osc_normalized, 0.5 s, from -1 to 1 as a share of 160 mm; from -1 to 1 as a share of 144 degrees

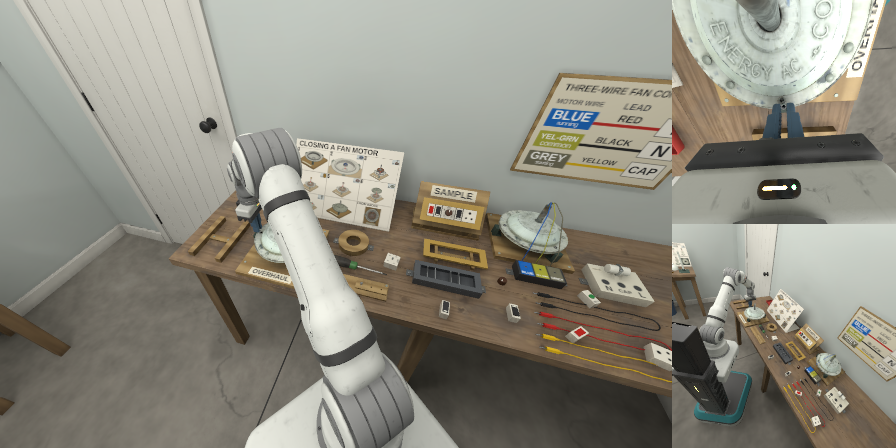R 698 -54 73, 1 0 -100, -66 75 0, 8. Base. Head -35 43. Camera -8 103 706, 60 -42 -68, -57 -82 0

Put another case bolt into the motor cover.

[0.002, -0.005, -0.049, 0.000, 0.000, 0.000, 1.00, 0.000, 0.000, 0.000, 0.000, 0.000]
